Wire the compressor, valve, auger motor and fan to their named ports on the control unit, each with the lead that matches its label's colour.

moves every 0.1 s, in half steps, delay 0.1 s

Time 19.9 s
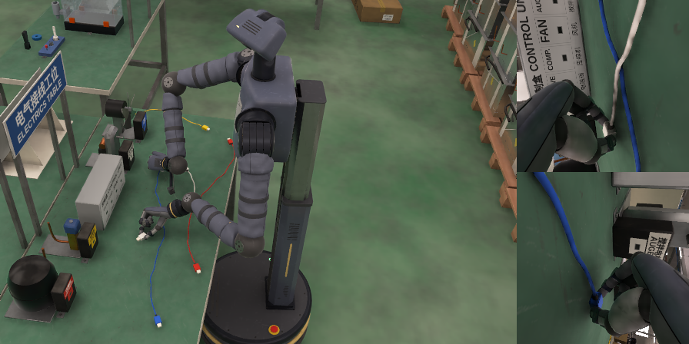C541 R423868672508564576401500510005t515533624i516561625m507544567r490540559l479540554e437778688 L421868577449564442575500434005t515468624i515439625m506456567r490460559l479460554e514819529

R500446512500480500500 L500462500500506500500m500500497l500499498
R500446522500472500500m500501497r499501499 L500454504500508500500m500499497r499499499
R500460532500468500500 L498454518500514500500
R500476540500466500500r500501499l500501499e508468558 L494460534500520500500
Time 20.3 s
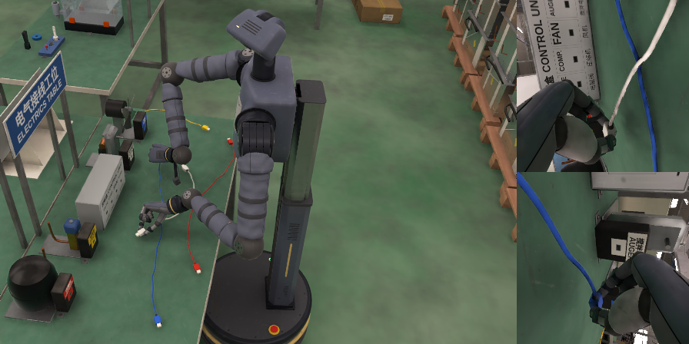C541 R422858674497564576400500496005t515533624i516561625m507544564r490541557l478541552e435769694 L420861577447564445572500430005t515468624i515439625m506456564r490459557l478459551e513817525

R498486546500464500500e518478570 L492472544500522500500r500498499
R498492548500464500500e524482572 L490484550500524500500
R500494546500464500500r500501499e532484578 L490490554500524500500
R500494544500464500500e548488594 L490492552500524500500
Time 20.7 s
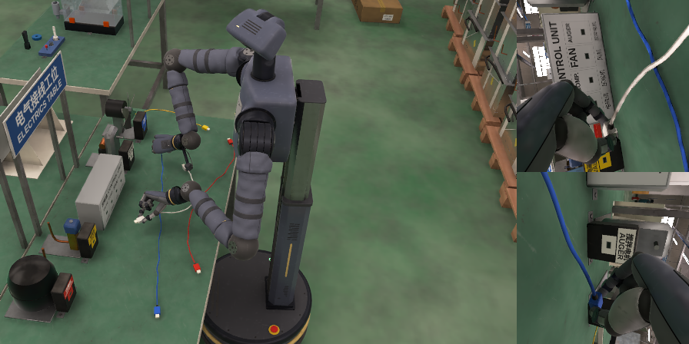C541 R421854685474564572406500466006t515533624i516561625m507545563r490542556l478542551e440762712 L418854588437564455558500418006t515468624i515439625m506455563r490457556l478459551e506816524

R498494546500464500500e564490602 L490492552502524500500
R498494548500464500500e574484602 L490492552502524500500
R498494548500464500500e582480596 L490492552500524500500
R498492546500464500500e590480588 L490492552500524500500
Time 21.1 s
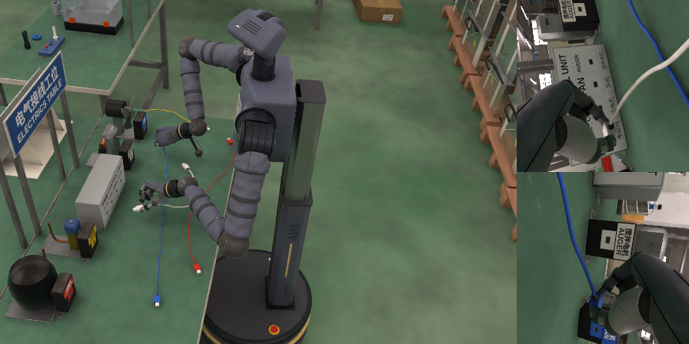C541 R420852693458564564417500445006t515533624i516561625m507545563r490543556l478542551e451760729 L416853598431564466544500410006t515468624i515439625m506455563r490457556l478459551e501816525

R498492546498464502500e594478578 L488492552500524500500
R496492546498464502500e592474566 L488492550500524500500
R496492548500464500500e588472554 L490492550502524498500
R496492548500464500500e588474546 L490492550502524498500
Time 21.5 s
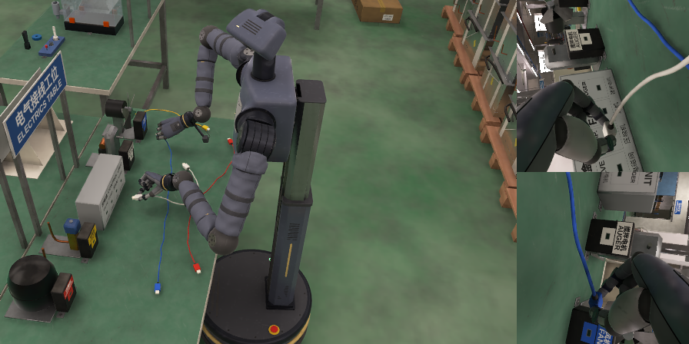C541 R419851704440564548437500422006t515533624i516561625m507545563r490543556l478542551e475753748 L413851612426564481525499403006t515468624i515439625m506455563r490457556l478459551e489814527

R496494546498462500500e588482538 L488492550500524500500
R496494546498464500500e578488528 L488492552500524500500
R498494544500466500500e562492518 L490494546500522500500
R496494540500468500500e544490512 L490494540500520500500
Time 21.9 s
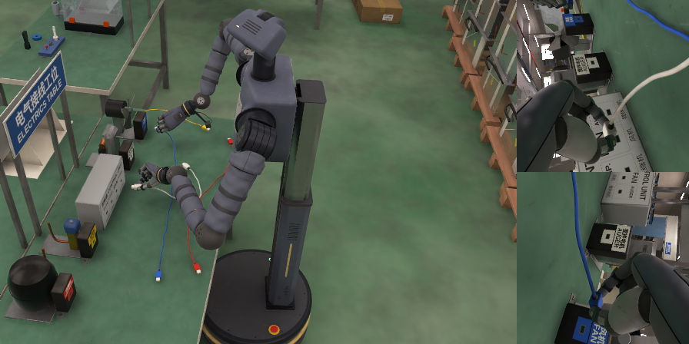C541 R418849713429564530460499408006t515533624i516561625m507545563r490543556l478542551e492750755 L410849624423564494507500400006t515468624i515439625m506455563r490457556l478459551e479811530

R496494538500472500500 L492494536502518500500
R496494536500472500500 L492494534502516498500
R496496534500472500500 L492496528500514498500
R498498526500478500500 L494496522500510500500
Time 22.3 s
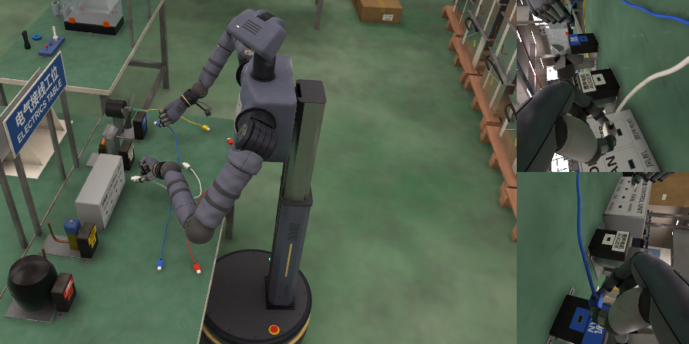C541 R417848721425564517478500402006t515533624i516561625m507545563r490543556l478542551e496749756 L409848631423564503496500400006t515468624i515439625m506455563r490457556l478459551e473809532

R500498516500486498500 L498498516500506500500
R502498508500492498500 L500498506500504500500
hold
hold
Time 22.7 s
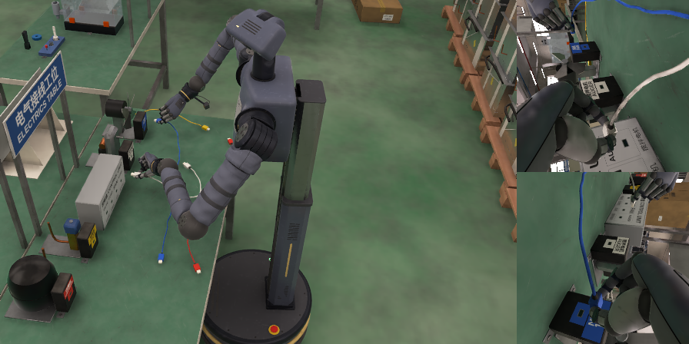C541 R417848725424565507490500400006t515533624i516561625m507545563r490543556l478542551e495748755 L408847635424564508490500401006t515468624i515439625m506455563r490457556l478459551e469807533

hold
hold
R488514500e484514494 L488514502502498500500
R476528500500498498500e466522490 L476530502502498498500
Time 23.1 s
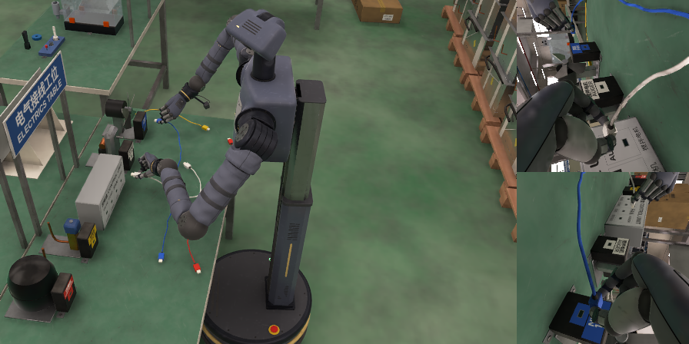C541 R416848725424564508490500400006t515533624i516561625m507545563r490543556l478542551e493749755 L407849635424564508490500400006t515468624i515439625m506455563r490457556l478459551e469807534

R468540502502496496500e450528484 L468540502504500496500
R460540502e450534482 L464542502t503479492i504519493l500499500
R466530502500498498500e468530486 L468530502502498498500
R476514504 L474514500
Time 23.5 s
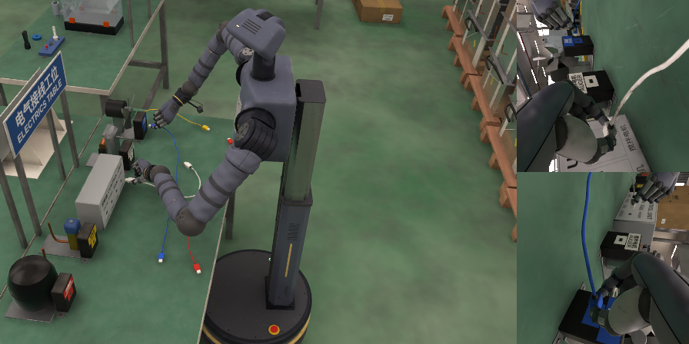C541 R409856725425566506492501400006t515533624i516561625m507545563r490543556l478542551e485753752 L401857635425566508491502400005t515468624i517439626m506455563r490457556l478458551e467807537

R488502504 L486500500
R496498500
hold
hold
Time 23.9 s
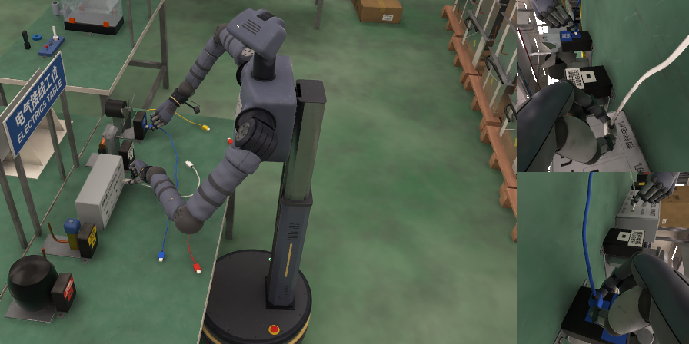C541 R407857726425566506493501400006t515533624i516561625m507545563r490543556l478542551e483756751 L398857635425566508491502400005t515467624i519439626m506455563r490457556l478458551e465806539

hold
L500500500
Lt504481493i500520492
hold
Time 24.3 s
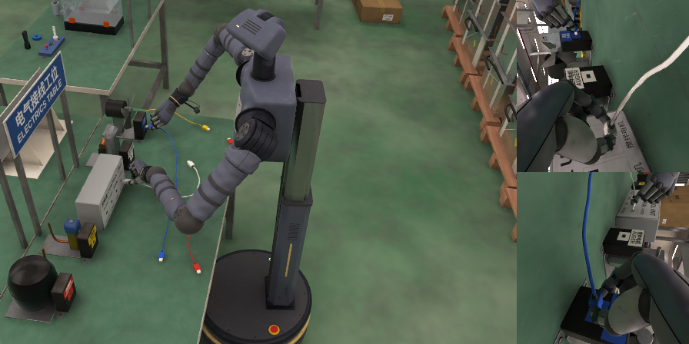C541 R406857726425566506492501400006t515533624i516561625m507545563r490543556l478542551e483756751 L398857635425566508491502400005t515467624i518439626m506455563r490457556l478458551e466806539

hold
R500500500
hold
hold
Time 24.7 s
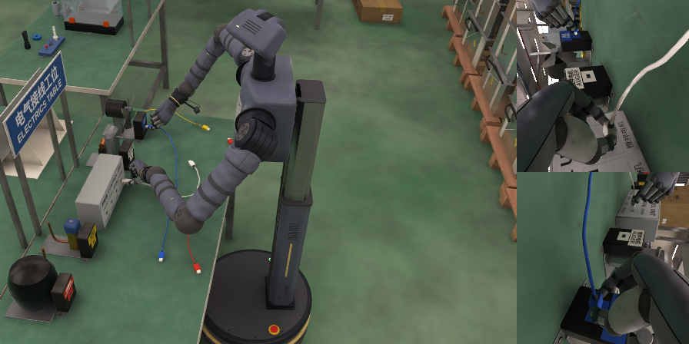C541 R406857726425566506492501400006t515533624i516561625m507545563r490543556l478542551e483756751 L398857635425566508491502400005t516468624i515439626m506455563r490457556l478458551e466806539

hold
hold
hold
hold
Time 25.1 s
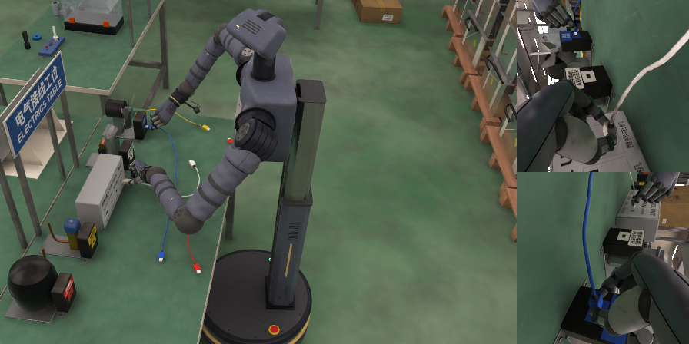C541 R406857726425566506492501400006t515533624i516561625m507545563r490543556l478542551e483756751 L398857635425566508491502400005t516468624i515439626m506455563r490457556l478458551e465806539

hold
hold
hold
hold
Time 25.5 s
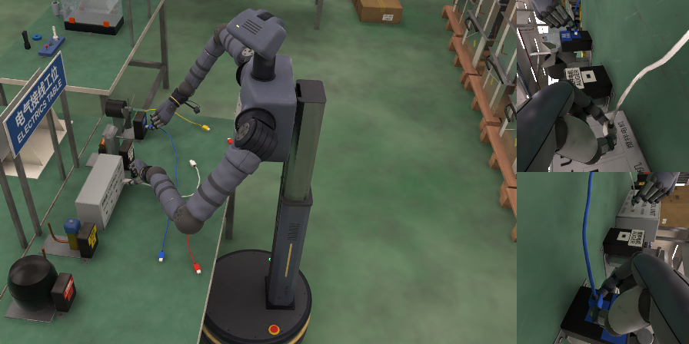C541 R406857726425566506492501400006t515533624i516561625m507545563r490543556l478542551e483756751 L398857635425566508491502400005t516468624i515439626m506455563r490457556l478458551e466806539

hold
hold
R498500500 L498502500500506500500
R496500502498500502500 L494502500498510502500
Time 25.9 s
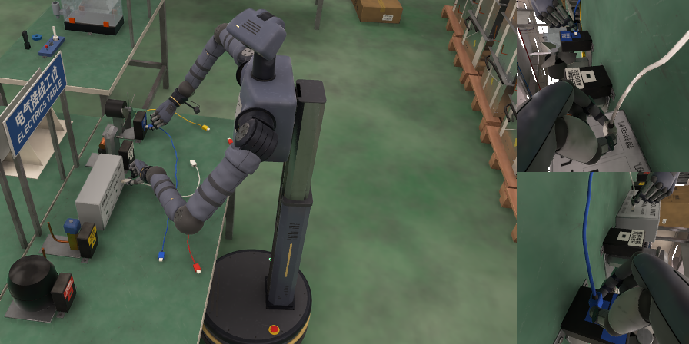C541 R406857726425566506492501400006t515533624i516561625m507545563r490543556l478542551e483756751 L398857636425566509491503400005t516468624i515439626m506455563r490457556l478458551e466806539

R492502500 L490502500498508502500
R490502498 L490502502
R490500500 L490500502500504500500
R488498504502496500500 L488498500498504500500t501480493
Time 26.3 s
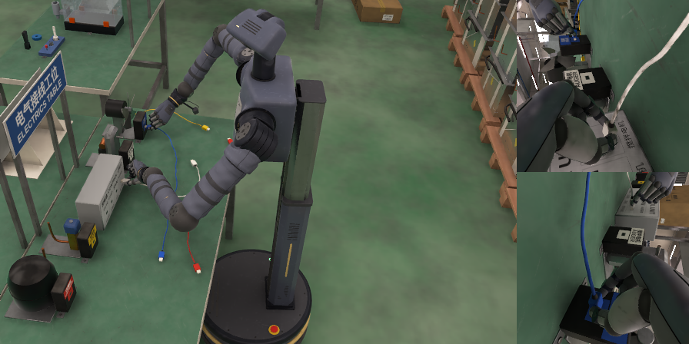C541 R405857726425566505492500400006t516533624i516561625m507545563r490543556l478542551e481757750 L396858636425565512485501401005t517467624i515439626m506455563r490457556l478458551e461803538

R482500504504492500500 L482500500496506500500
R480502504504492500500 L478502500494508500500
R484502504504496500500 L482502500
Lt498481493
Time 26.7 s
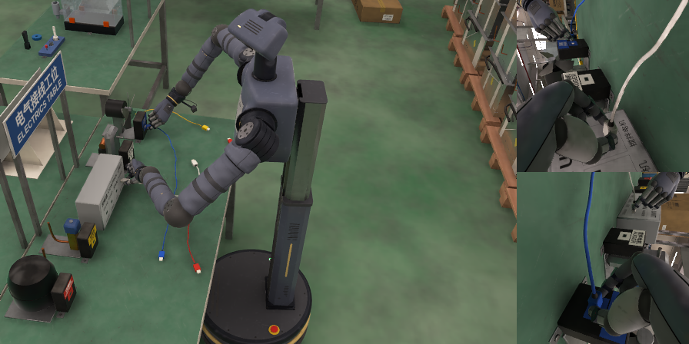C541 R404857726425566503497502400005t517533624i516561625m507545563r490543556l478542551e479756750 L395857636426566514481498402005t518467624i515439626m506455563r490457556l478458551e456798538

hold
hold
hold
Rt499519494
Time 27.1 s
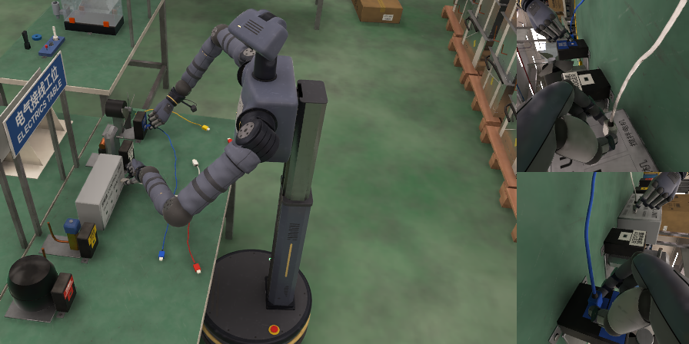C541 R404857726425566504497503400005t517533624i516561625m507545563r490543556l478542551e479756750 L395857636426566514481498402005t518467624i515439626m506455563r490457556l478458551e456798538

hold
hold
R486502502
Lt497481493
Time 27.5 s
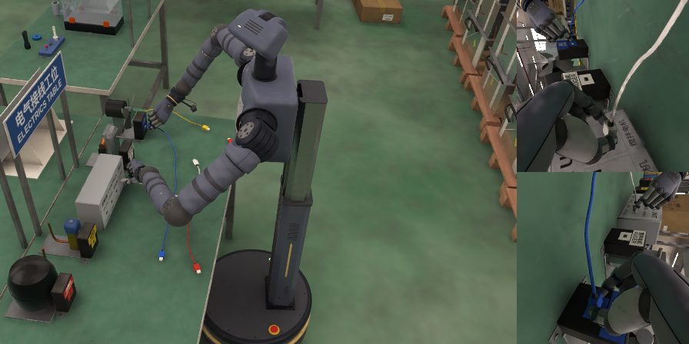C541 R404857726425566504497503400005t517533624i516561625m507545563r490543556l478542551e479756750 L395857636426566514481498402005t518467624i515439626m506455563r490457556l478458551e456798538

hold
hold
R484502502500498500500t499523491i504477490 L484502500500504500500t497478491i504524490
R482502502502496502500t500528488i505472487 L480502498498508500500t498472488i506529486
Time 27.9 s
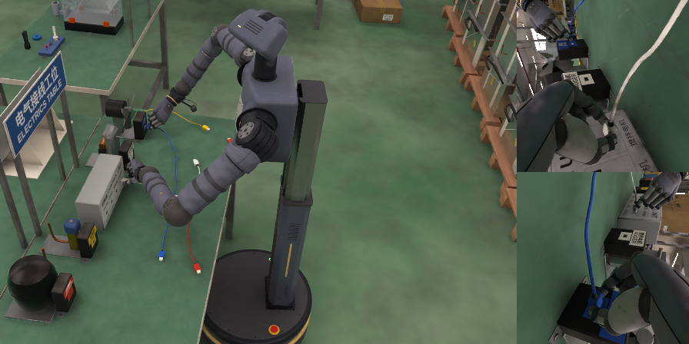C541 R404857726425566504498503400005t517533624i516561625m507545563r490543556l478542551e479756750 L395857636426566514480498402005t517467624i516439626m506455563r490457556l478458551e456798538

R476504504504494502500t500529487i505471486 L476504500496510500500t498471488i502530486
R470504504504492502500 L474506500494510500500i499529486
R466502504506490500500 L468504502494510502500
R464502502506490500500 L464504502494510502500
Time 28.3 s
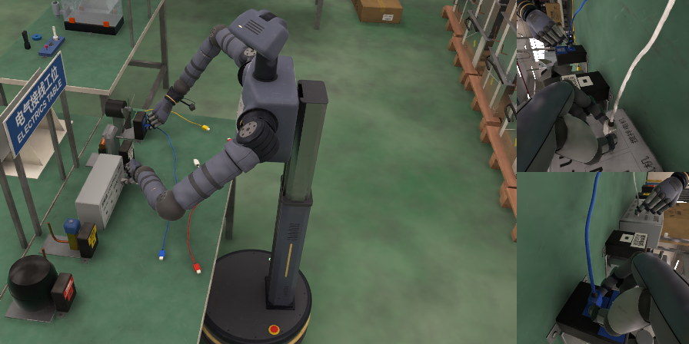C541 R402857727424565501503505400005t518534624i517562625m507545563r490543556l478542551e477756749 L394857636427566517473496404005t517467624i516439625m506455563r490457556l478458551e451792539

R466504502504494502500 L462502500496508502500t501471488i505530486
R464504502502496502500t500527488i504469486 L462504500496504502500
L462504502498502502500
hold
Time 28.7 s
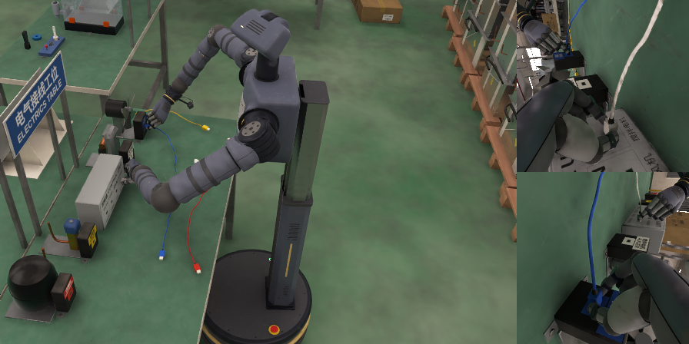C541 R402857727424565499508508401004t520536623i516563626m507545563r490543556l478542551e475756747 L393857636428566519468493405004t521466623i516438626m506455563r490457556l478458551e446786540

R466504502
hold
hold
hold
R472504500496508502500t499521492i504476491 L472506502504492500500t498479492i503524490
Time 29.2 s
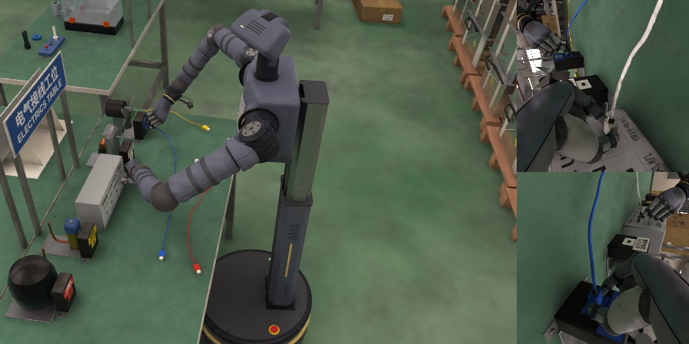C541 R402857727424565499508508401003t520536623i516563625m507545563r490543556l478542551e474756747 L393857636428566520468493406004t521465623i516438626m506455563r490457556l478458551e445785541

R480504500492514502500t499507498i501491498 L482506502508484500500t499493498i501509498
R488504498490516500500t500499500i499501500 L490506502510482500500t500501500i500499500
R496504498490516500500t500498500i499502500 L496504502510482500500t501502500i501498500
R498504498492512502500t500498500i499503500 L500504500508486500500t501502500i500497500
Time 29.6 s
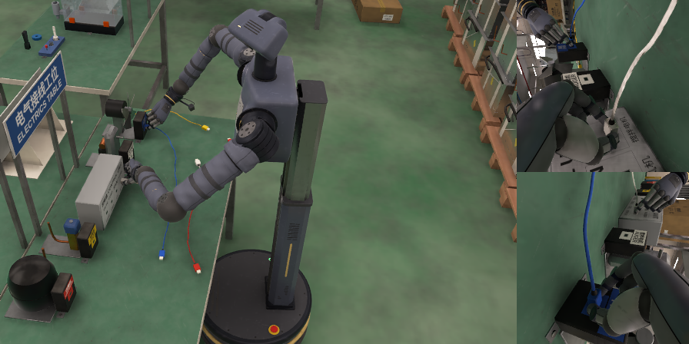C541 R401857726424565503497502400007t520533623i516565626m507545563r490543556l478542551e478757749 L393857636426566515479499402007t521468623i516436626m506455563r490457556l478458551e454796538

R506500498496508502500t500497500i500504500 L506500498t500503500i500496500
R512486498498504500500t497489500i499509499m500499505r500500503l501498502 L514480498502498500500t497511501i499489500m500501505r500502504l501502503
R516474498t496487501m500499506r500499504l500499503 L522460498502498500500t495510501i499492500m500501506l500501503
R520462496500502500500t496492501i499504500m500500506r500498507l500498506 L530456484500488500500m500500506r500502507l500501504
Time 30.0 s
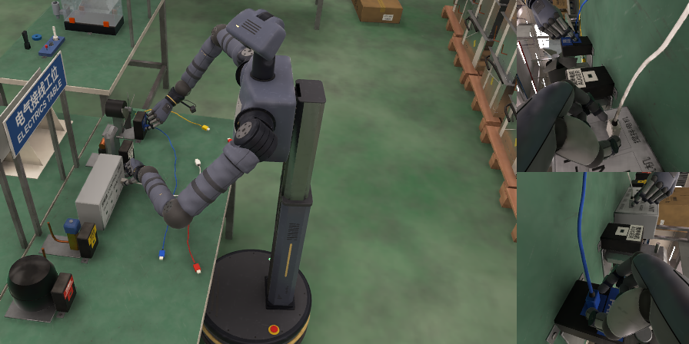C541 R402855726424565505494500400017t519525624i516571625m507544565r490542557l478541552e480756750 L395855635426566514482501402018t520475624i516428626m506456566r490458558l478459553e457799537

R528458490500506500500m500500506r500499504l500499504 L536464466500478500500t497503500m500500506r500500504
R536470478500514500500m500500505r500500504 L538480454500470500500m500500505r500500504l501502504
R542484466500522502500r500500502l501500502 L534494448500464502500m500500502
R542496460500524500500m499500502r500500502 L530500448498464502500m500500502r500500502l501501503
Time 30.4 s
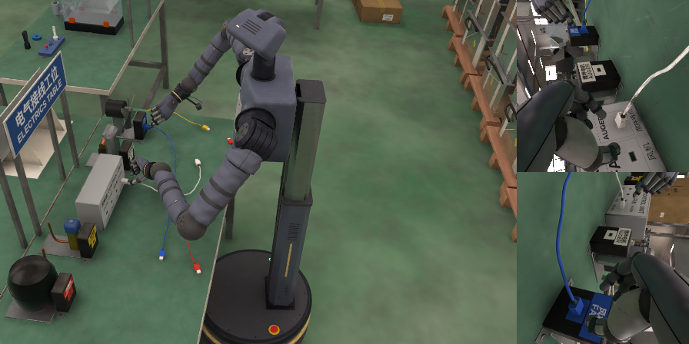C541 R409848723425565511486500401024t516520625i515574626m507544573r490541563l478540557e490751754 L402848627425566501500501400023t516480624i515426626m506456573r490459564l478461557e468805532

R538500464500524500500r500500502l500500502 L526502450498466500500t499500500r500500502
R536502466500522500500m500500501e524510502 L524502454500466500500r500501501
R536502466500522500500r500499501e518508502 L526502454500466500500r500501501
R538502464500524500500 L528500454498466502500
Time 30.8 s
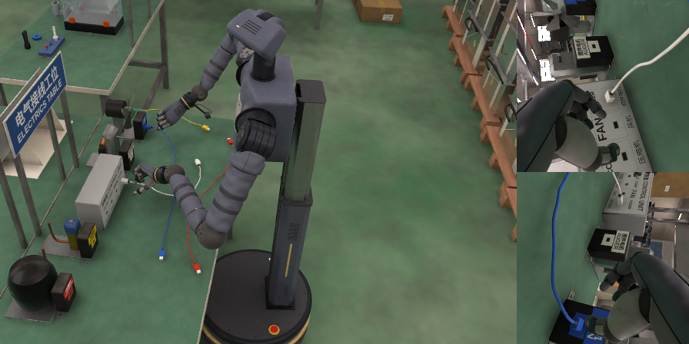C541 R418848715428565524469500405024t516520625i515574626m506544574r490541566l478539559e498752756 L408849616427566481526501403023t515480624i515426626m506456574r490460566l479461559e484814531

R540502464500526502500 L530502450498464502500
R542504462502528500500 L530502448498464500500
R544504462502528500500 L530502446498464500500e548512506
R542504462500528500500 L530502446498462500500e546512506
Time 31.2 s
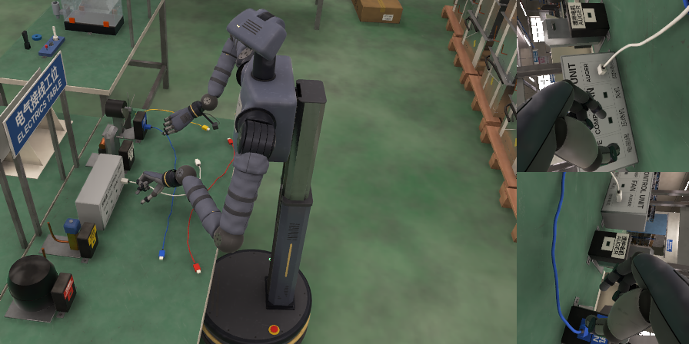C541 R427849708434565538450500413024t516520625i515574626m506544574r490540566l478539559e498755755 L415849604435565462551500414023t515480624i515426626m506456574r490460566l479461559e497818532

R542504460500528500500 L530504446498462500500
R542504460500526500500 L528504446500462500500
R542506460500526500500 L528506446500462500500
R542506462502528500500 L528506444498462500500
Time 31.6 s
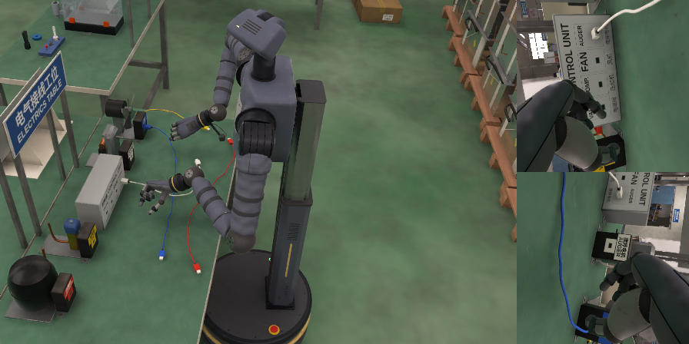C541 R438850698444565552432499427024t516520625i515574626m506544574r490540566l478539559e491765752 L423850589450566443576500435023t515480624i515426626m506456574r490460566l479461559e509821534

R542506462502528500500 L528508444498462500500
R542508460500528500500 L528510446498462500500
R542512460500528500500 L528510446498462500500
R542512462502528500500 L528512444498462500500e524502508
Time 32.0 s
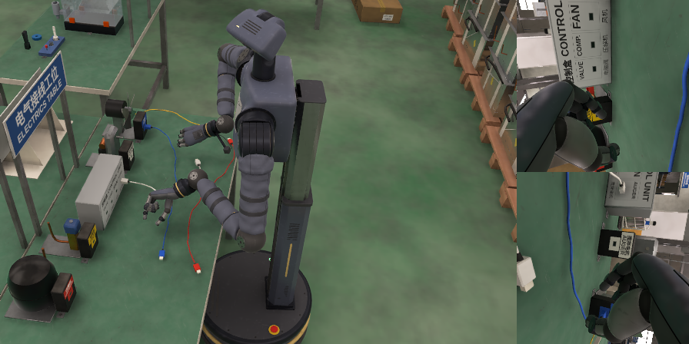C541 R448852690457565562418500443024t516520625i515574626m506544574r490540566l478539559e486779744 L430852576469565431591500459023t515480624i515426626m506456574r490460566l479461559e517822537

R540514462502528502500 L528512442498462500500e520500506
R538514462500526500500 L528514444498462500500
R534512466500524500500 L526514446498464500500
R530510474502520500500 L524512452498468500500
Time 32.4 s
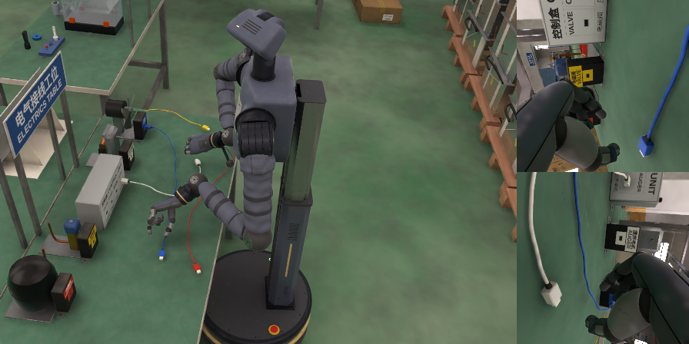C541 R456854683468565569409500458024t516520625i515574626m506544574r490540566l478539559e484791736 L436854565487565425599500483023t515480624i515426626m506456574r490460566l479461559e520822538

R520508482500514500500e514536472 L518508464500476500500
R512506488500508500500e518524486 L510506478500486500500
L504502490
hold
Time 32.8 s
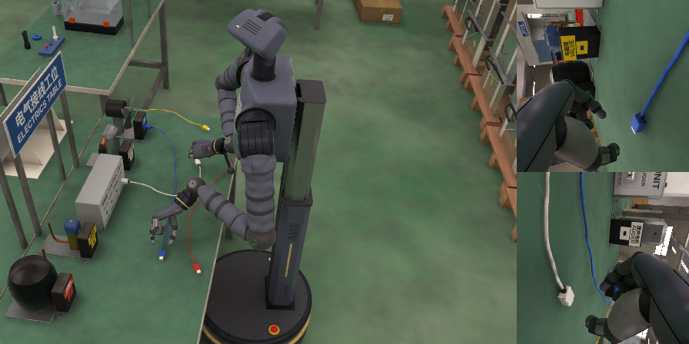C541 R460856680475565572406500467024t516520625i515574626m506544574r490540566l478539559e486800729 L440856558499564424600500498023t515480624i515426626m506456574r490460566l479461559e523822539

R500500500
hold
hold
R500516500t499503500i500497500e514506500 L500516500500498500500t500498500i500504499
R500532502t500505499i501495499e526512498 L498532500t500497500i500506499
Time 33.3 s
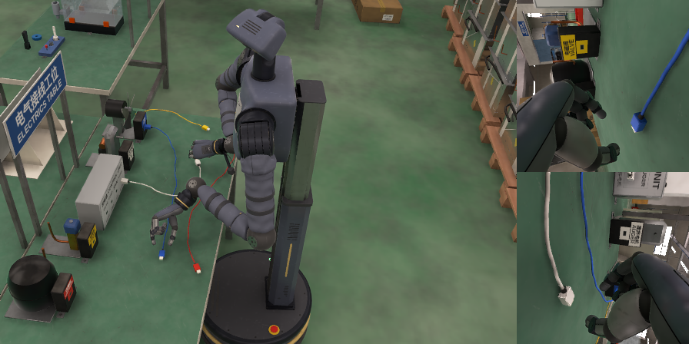C541 R460856680475564572406500467024t515520625i515573626m506544574r490540566l478539559e486800729 L440856558499564423600500498023t515480624i515426626m506456574r490460566l479461559e523822539

R502540502t500512498i501488498m500500498r500500498l501500499e532514498 L498542498500498500500t501490499i501511498m500500498r500499498l500500499
R502540502t500503499i500497499m499500500r499500500l501500500e530514496 L498544498500498500500t500498500i500502500m499500500r500499500l500500501
R502534500t500507499i500493499m500500498r500500499l501500499e520512494 L498538500t501492498i501507498m500500499r500500498l500500499
R500526500t500495501i499505501m500500501r500500501l500500501 L500528500t499503501i499496501m500500501r500500501l500500501
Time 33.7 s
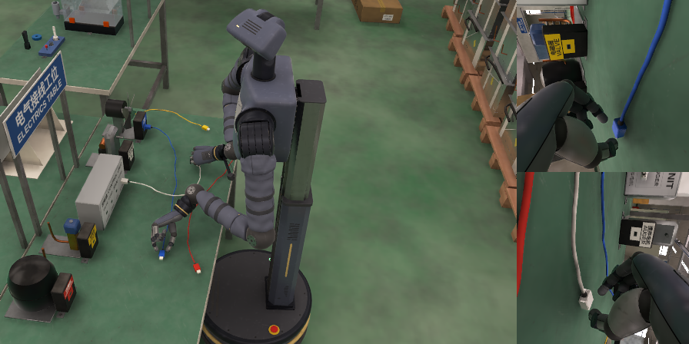C541 R461865680475564572406500467012t515528623i516565624m506544573r490540565l479539559e492803728 L439865558500564423600500500013t516474624i516434625m506457573r490459565l479461559e523822541

R500516500
L500504500t499505501r500500501
R500500500 Lt500502500
Li500499500
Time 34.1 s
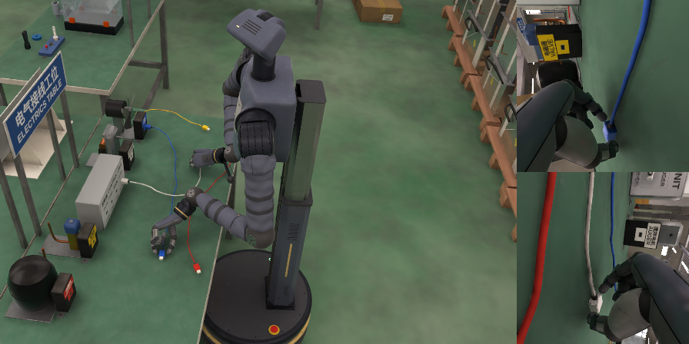C541 R460868680475564572406500467018t515524624i515569625m506544574r490540566l479539560e493804728 L439868558500564423600500500018t515476624i515431626m506457574r490459566l479461560e522823541

Rt500505500i500497500 Lt500494500i500505500
Rt500512500i501489500 L502502500t500487500i501512500
R500502500500502500500t500512500i501489500 Lt500488500i501512500
Rt500501500i500497500 Lt501494498i501506498l500500499
R500502500t501506497i501494497m500500499r500500499l500500499 L500502498t502489496i502512495m500500497r500500497l500500498
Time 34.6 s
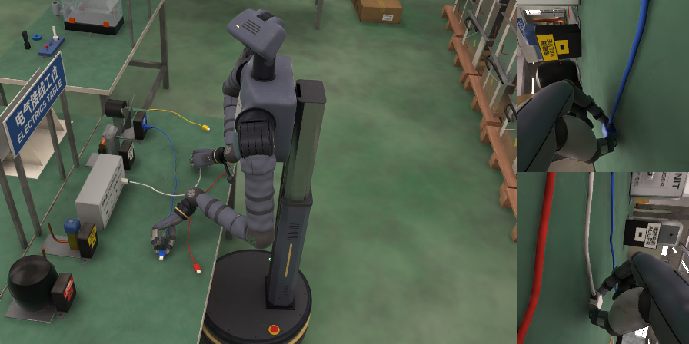C541 R460868680475564572406500467007t515532625i516563626m506544574r490540566l479539560e493804727 L439868558500564423600500500006t515468625i516437626m506457574r490459566l479461560e523823541

Rt502514495i502486495m500500497r500500497l500500497 Lt502482493i503518492l501500497
Rt503519493i503482493 Lt502481493i503518493m500500497r500500497
Rt502518494m500500497r500500497l501501497 Lt502480493m500500497r500500497l501499497
Rt502518494m500500497r500500497 Lm500500497r500500497
